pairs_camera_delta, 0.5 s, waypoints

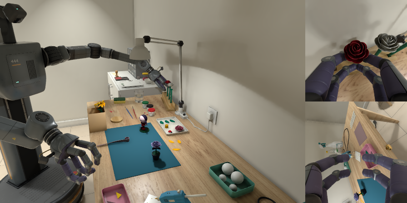R -202 243 664, 78 61 -15, -47 73 50, 29, tips 22 -24 156, 22 24 156, -22 25 157, -22 -25 156. L 112 -115 1599, 68 71 17, -14 36 -92, 2, tips 22 11 175, 22 -10 175, -22 -6 175, -22 8 175. Camera 599, 1 -93 -36

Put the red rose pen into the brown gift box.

R: position x=+0 y=+0 z=+0 thumb thumb_x=+0 thumb_y=+0 thumb_z=+0 index index_x=+0 index_y=+0 index_z=+0 middle middle_x=+0 middle_y=+0 middle_z=+0 ring ring_x=+0 ring_y=+0 ring_z=+0 | L: position x=+1 y=-33 z=-12 grip=-2 thumb thumb_x=+0 thumb_y=-8 thumb_z=-3 index index_x=+0 index_y=+11 index_z=-5 middle middle_x=+0 middle_y=+11 middle_z=-5 ring ring_x=+0 ring_y=-10 ring_z=-4
